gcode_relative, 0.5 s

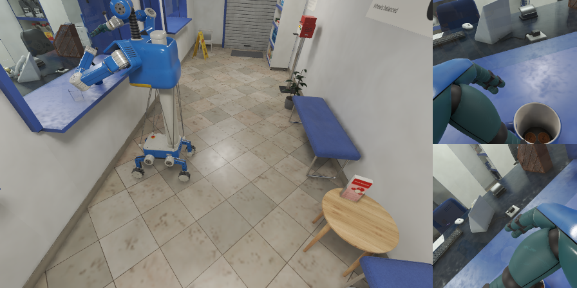R 469 -168 1273, 63 69 -35, 64 -72 -28, 96, tips 15 -12 123, 21 106 124, 4 106 125. L 547 -100 1024, 6 -49 -87, -100 -9 -2, 96, tips 15 12 123, 21 -106 124, 4 -106 125. Base. Camera -588 1498 1665, 2 -75 -66, -100 -6 4

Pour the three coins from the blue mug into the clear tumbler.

T2 G91 G1 X7.2 Y-28.8 Z-55.8
